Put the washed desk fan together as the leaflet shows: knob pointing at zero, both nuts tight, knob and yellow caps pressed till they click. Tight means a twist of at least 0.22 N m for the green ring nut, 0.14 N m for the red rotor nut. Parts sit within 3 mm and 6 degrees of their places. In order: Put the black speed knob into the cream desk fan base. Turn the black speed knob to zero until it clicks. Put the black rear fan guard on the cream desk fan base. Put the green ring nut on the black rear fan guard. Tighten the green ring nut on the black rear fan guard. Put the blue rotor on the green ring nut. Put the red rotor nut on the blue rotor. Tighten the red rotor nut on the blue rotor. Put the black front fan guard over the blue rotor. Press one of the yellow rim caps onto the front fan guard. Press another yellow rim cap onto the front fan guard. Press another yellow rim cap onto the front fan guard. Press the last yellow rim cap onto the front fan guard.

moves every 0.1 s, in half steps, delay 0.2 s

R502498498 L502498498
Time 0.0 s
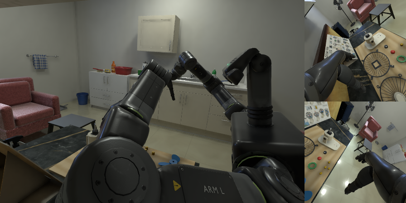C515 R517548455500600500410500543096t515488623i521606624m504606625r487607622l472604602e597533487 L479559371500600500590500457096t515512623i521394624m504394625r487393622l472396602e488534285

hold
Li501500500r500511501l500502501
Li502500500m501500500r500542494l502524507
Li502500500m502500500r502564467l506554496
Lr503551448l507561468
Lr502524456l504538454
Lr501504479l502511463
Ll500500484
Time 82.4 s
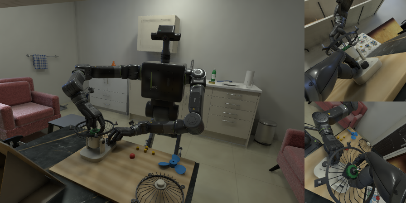C515 R434588428500600500596500473053t515513624i524581626m507581625r490540566l479539560e393528507 L448615443440567456554575539000t516451621i524449626m507449625r490457556l478458551e561580442

Lr500500499
Lr500499499
R500498502500500502500
hold
R502500500t500505500i500495500m500495500 Lt501498499i498507497m500505497r500499499l500500499
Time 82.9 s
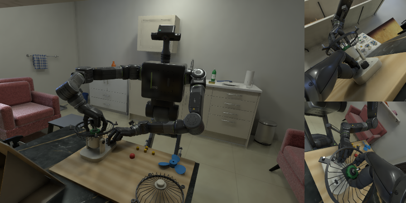C515 R434587428501600500599499511053t515513624i524581626m507581625r490540566l479539560e398530496 L448615443440567456554575539000t515451622i524448626m506449625r490457556l478458551e561580442

R502504500500502500500 Lt500505501i500503499m500501499r500500499
R502506502i500495500m500495500 Lt499505501r500501501l501501501
R502502502500504500500t500504500i500495500m500495500 Lt499505501m499500500r500502503l501501503
Rt500499500i500494500m500495500 Lt499505501r500501504l501501503
R502498502500504502500t501502500i500498500m500498500 Lr500501503l501501502
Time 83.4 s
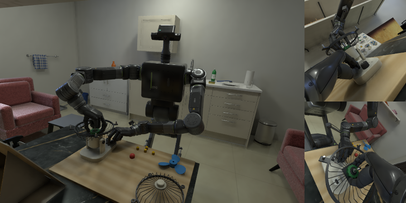C515 R434589428501600500599499510045t514517624i524576626m507576625r490540566l479539560e398531496 L448615443440567456554575539000t516452621i525448626m506448625r490457556l478459551e561580442

R502498502500504502500t502511499i499495499m499495499r500500498l500500498 Li500502500l500501502
R500498502500504500500t502521496i499492498m499492497r500500497l500500497
R500498502500518500500t502523496i499490498m499490497l501500497 Lt499505501r500500501l500500501
R502498500500542500500t502523495i499488498m500489497r500500497l501501497 Lt500500499i498504499m500502499
R502498500500570500500r500500497e472488556 Lt500495498i498507498m499505498r500499499l501499499
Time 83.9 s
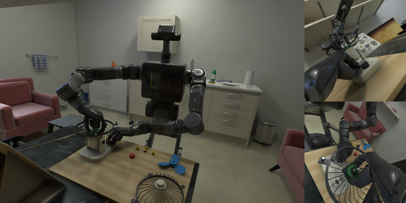C515 R434589428500600500600500507041t514518624i523575626m506574625r490540564l479539557e398531497 L448615443440567456554575539000t515452621i525448626m505448625r490459560l478460555e561580443

R502498502500590500500l500500498 Lt500498499i498505498m500503498r500499497l501499498
R502498502500596500500r500500497l500500498 Lt499505502i500501500m500499501
R502498502498590500500e480472557 Lt500502501i499503499m501501500r500500499l500500499
R502498500498584500500t503522495r500501497l500501498 Lt500501501m500502499r500500501
R502498500500578500500 Lt500499500i498505498l500500501
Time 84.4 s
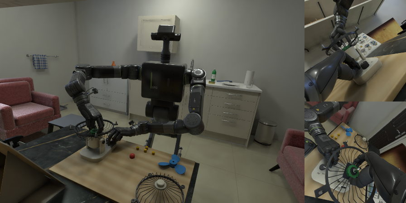C515 R434589428500600501582500442041t514519624i524574626m506574625r490540560l479540554e392528510 L448615443440567456554575539000t515452620i525449626m505449625r490458558l479459553e561580442

R502498500500574500500 Lt500498500m500503498
R504500502500572500500r499501498l500501499e497498512 Lt501497500i497505498m501504498r500500499l501500500
R504500502500574500500e498530506 Lt501496499i497506497l500500499
R502500500500582500500e503548492 Lt501494499i497507497m501506497r500500498
R502500500500590500500 Lt501494498r500499498l500499498
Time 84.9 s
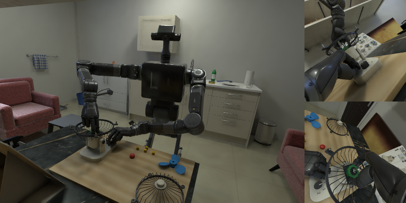C515 R434589428500600500529500404041t514518624i524574626m506574625r490541557l479541552e390523518 L448615443440567456554575539000t515451621i525449626m505449625r490458559l479459553e561580442

R502500500500598502500t504522495r500502499l500501499
R502500498500604502500 Li497508497
R502498498500606500500 Lt501494498
R502498500500584500500
R502498500502546502500
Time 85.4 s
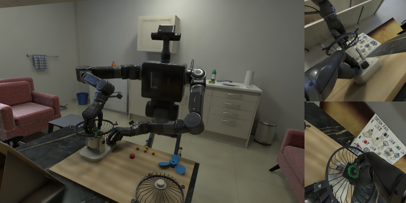C515 R434589428501600499450500414041t514518624i524574626m506573625r490543556l478542551e392531510 L448615443440567456554575539000t516451621i524448626m507449625r490457556l478458551e561580443

Lr499500499
hold
hold
R502498498500528500500
R502498498500554500500e525506454
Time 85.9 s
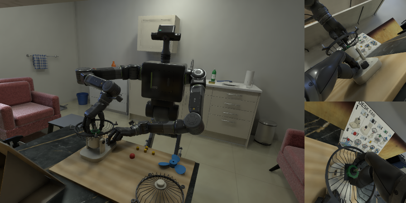C515 R434589428500600500427500432041t514518624i524574626m506573625r490543556l478542551e396533501 L448615443440567456554575539000t516451622i524448626m507449625r489457556l478458551e561580443

R502498500500570500500 Lt500502500i498505498m499503498r500499498l500499499
R502498500502570500500e536498443 Lt499505501i499503499m499501499r500500501l500500501
R502500500502572500500t505523495e538478443 Li500503499r500501502l501501502
R502498500502572502500e539462445 Lr500501504l501502503
R502498500502570502500e539456449 Lt499504501m500501500r500501503
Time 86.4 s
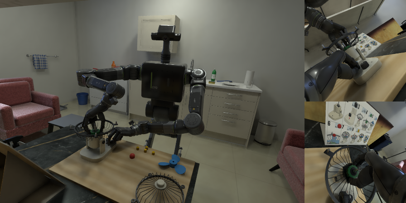C515 R434589428501600499404501473041t513518624i524573626m506573625r490543556l478542551e402534491 L448615443440567456554575539000t515452621i524448626m506449625r490457556l478458551e561580442

R502498500502570500500e537456455 Ll501501502
R502498500500572500500e538454461 Lt499505501i499502500m499500500
R502498500500568500500e536462466 Lr500500501
R502498502500544500500t510523495m499488496
R502498504
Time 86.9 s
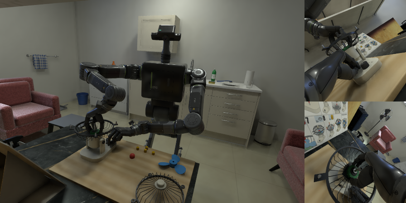C515 R434589428500600499406500534040t510518624i524573626m507574626r490543556l478542551e411524480 L448615443440567456554575539000t515452621i525448626m505449626r490458560l479460554e561580443

Rt513523495 Lt499500500i499504499m500503499
Lt500495497i498507497m500505497r500500499l500499499
R502498502502504500500 Lr500499497l500499498
R502498502 Lt499503501i499501500m501500500
Lt500502501i499502499m501500500
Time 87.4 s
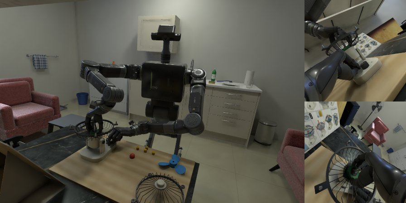C515 R434589428500600499411500545040t511518624i525572626m506574625r490543556l478542551e413521477 L448615443440567456554575539000t515452620i525450626m504450625r490458560l479459554e561580442

R502498502500502500500t506512499i498495499m500494499e502490500 Lt500501501m501501499r500500501
R502498502500500500500t499500500i500499500m500499500e504486498 Lt500500501r500501501l500500501
R502498502500498500500t500499500i500501500m500501500e504486498 Lt501498501i498503499m500503499
R502498502t500499500i500502500m500502500e504486498 Lt501497500
R502496502t501499500i500502500m500502500e504480500 L502494500t501496499i498504498m500504498r500500499l501500500
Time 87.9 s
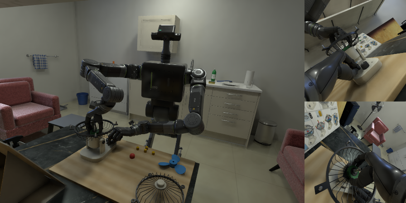C515 R434589428500600500411500545042t510517624i525573626m506575626r490543556l478542551e414519477 L448615443440567456554575539000t515453621i525451625m505449625r490458559l478459553e561579443

R502492502500500500500t500498500i500503500m500503500e506480498 L502482500t502495499i498506498m501505497r500499499l501500499
R502484500t502495500i499506500m500504500r500498504l500498503e504480500 L504472506t502493498i498507497m501506496r500499498
R502474500t503496500l500499503e502478502 L509468515l500499498
R502458502t503499500r500498507l500499503e504462504 L516468531506500496500i497507497r500499498
R502440502t502501500r500500504l501498505e510442505 L527470548513500483500e503488492
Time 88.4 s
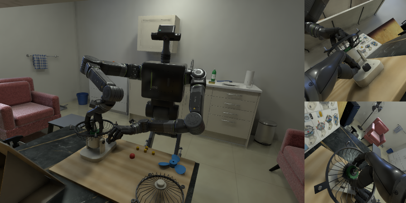C515 R434587428500600500410500544051t512513624i525579626m506579626r490542558l478541552e415515477 L449612443440567456554574539000t515451622i525450626m507449625r490458557l479459552e561579442

R504434502r500500504l501498505e511442507 L532470560526500466500e500492498
R504448502t501501500r500500502e509456507 L532470562539500447500e486496503
R502472502r500500502e506476504 L525478552548500435500t501497499i498506498m499505498r500499499l500500499
R500486500r500500502l500500502e502490502 L512482533550502431500t499504501i499502499m499501499r500500499
L503488516542502441500t499505501m499501500r500501501l501501501e437460490
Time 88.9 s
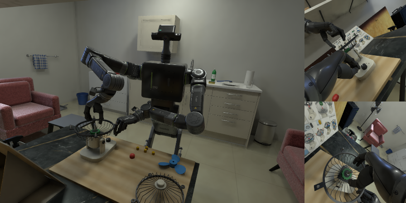C515 R434575428500600500410500544052t514513624i524581626m506580626r490541564l478539558e417503478 L456605456462588473571547553000t516451622i524449626m507449625r490457556l478458551e561578441

Rr500499501 L500492506531502456500i500502499r500502503l501501503e454474497
L502496504518500475500m499501500r500501504l501501503e472486500
L502496502507500489500t500504501l500501502
Lt500504500m500500499r500500502l500501502
Li499501500
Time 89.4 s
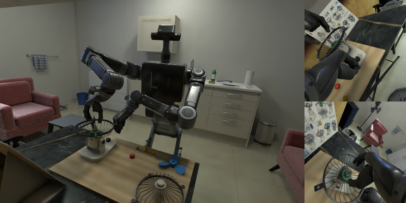C515 R434574428500600500410500544052t514513624i524581626m506580626r490540566l478539560e417502479 L458604460499600500581501559000t515453622i525449626m505449626r490458559l479459553e549570439

hold
R500496500500498500500t501503500i500497499m500497499 L502498500i500501500m500499500
R494480504500492500500t501505500i500494499m500494499 L510498495500498500500t500510503i502493502m500492502r500501501l501500501
R489466509500484500500i500495500m500495500 L521498489t500523503i501480502m500484502r500502503l501501502
R475470518498470500500t500504500i500496500m500496500 L546498473500494500500t500530502i500473500m500474501r500502504l501502503
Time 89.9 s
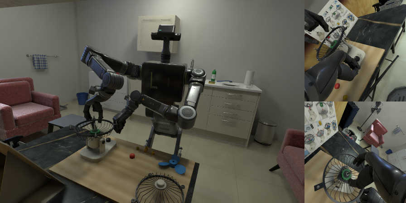C515 R434574428500600500410500543049t515514624i524579625m506579625r490540566l478539560e417502479 L458604460500600500581501559000t515455621i525449626m505448625r490458560l478460555e548570439

R464486524498458502500t500504500i500497500 L569498457500490500500i500479499m500478499
R456496531500446502500t500505500i499498500m500498500l501500499 L591498444500486500500t500513500i499487498r500500502l500500502
R456498533500440500500t500501500m500499500l501500500e447492576 L598498439500484500500i499495499m500495499r500500502e603494477
R456498537500438500500t500504500i499498500m500497500l501500499e446496588 L602498435500484500500m501499500e609488481
R463498541500440500500t500499500i501500500m500500501l500500501e446504594 L600498437500486500500i499500500r500499501l500499501e607484487
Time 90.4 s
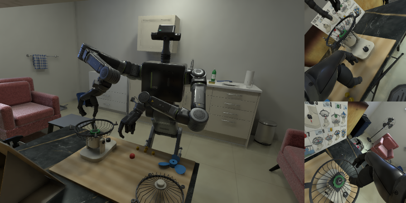C515 R425569433500600500401500510037t515521624i524573625m506573625r490540566l479539560e408499489 L474604450499600500576501565051t515486624i526421626m505420626r490460565l479462558e562570435

R467498542500440500500m500501500l500501500e448516600 L600500437500486500500t500499501m501501500e610482497
R469500544500438500500i500501500m500501500l500500501e447538608 L602498435500484500500
R473506546500438500500l500500499e451556611 L604498437500484498500i499501499
R477520550500438502500l500499500e460558617 L602498437500486498500
R483540551498438500500e473570614 L600498435500486500500
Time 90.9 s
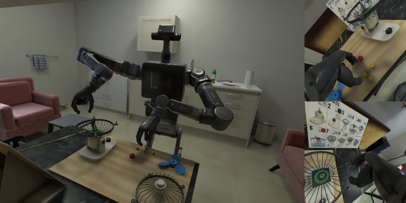C515 R416570444501600500410501457038t515520624i524573625m506573625r490540566l479539560e394502514 L499604434499600500566501575051t515486625i524420626m507420626r490459566l479461560e590566433

R487564553500438500500e480582618 L600502435500484500500
R490584555500438500500e492582617 L600514437500484500500
R492590555500438500500l500501500 L591526444500486500500
R498596558500438500500 L573524455500490500500
R502594560498440500500 L546508471500494500500
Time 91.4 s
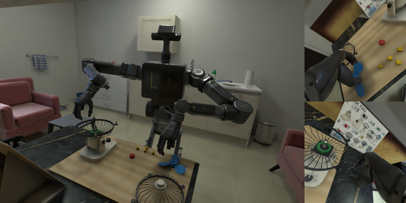C515 R411585456500600500445500416038t515520624i523573625m506573625r490540566l478538560e388520543 L524606418499600500556501583050t515486625i523421625m507420626r490459566l479461560e616558439

R504592558498444500500e517522569 L521500485
R503582552500450500500e511506545
R504560538500462500500e506500524 L500500500
R504538524500476498500e503502512
R505516510500488498500
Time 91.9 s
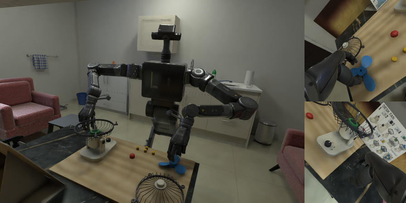C515 R412607471500600500491500400038t515520624i523573625m506573625r490540566l478539560e391529563 L533608412500600500553501585050t515486625i523421625m507420626r490459566l479461560e625555444

R502504504
hold
hold
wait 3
R502500498
L500500498
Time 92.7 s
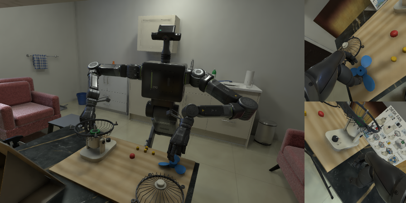C515 R412611473501600500499500400038t515520624i523573625m506573625r490540566l478539560e392529565 L533608413500600500553500585050t515486625i523421625m507420626r490459566l479461560e625555444

R500500498
hold
hold
hold
L502518498
L502536498
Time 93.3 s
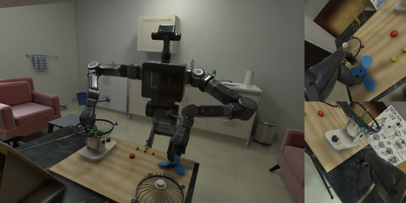C515 R412611473501600500499500400038t515520624i523573625m506573625r490540566l478539560e392529565 L532608412500600500553500585050t515486625i523421625m507420626r490459566l479461560e624555444

L502540498
L502532498
L500518498
hold
hold
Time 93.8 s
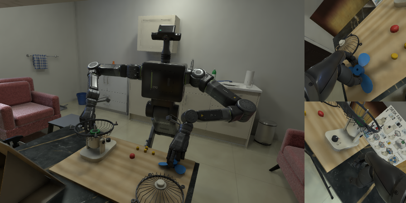C515 R412611473501600500499500400038t515520624i523573625m506573625r490540566l478539560e392529565 L532616412500600500553500585050t515486625i523421625m507420626r490459566l479461560e624558445

hold
Lt500495500i500505501m500506500
hold
L502500500i500505500m500506500
Lt500495500i500507500m500506500
Lt500495500i500506500m500506500
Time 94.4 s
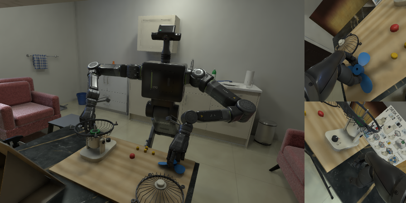C515 R412611473501600500499500400038t515520624i523573625m506573625r490540566l478539560e392529565 L532616412500600500553500585042t515482625i523425626m507425626r490459566l479461560e624559445

Lt500495500i500506500m500506500
Lt500494500i500500499m500506500
Lt501499499m500506499
Lt501496499i500504499m500502499
Lt501492498i500506499m500503498r500500499l500500499
